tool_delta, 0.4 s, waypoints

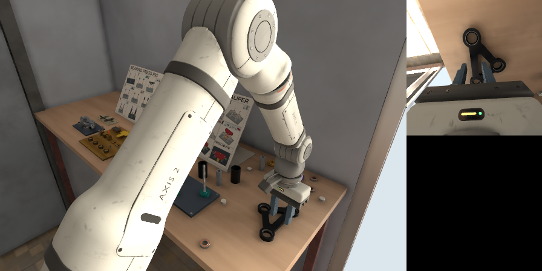R 209 535 526, 0 100 0, -67 0 74, 35. Base. Camera 571, -1 47 88, 100 1 0

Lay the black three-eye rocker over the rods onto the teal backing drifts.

R500500522500500500465 B500500500
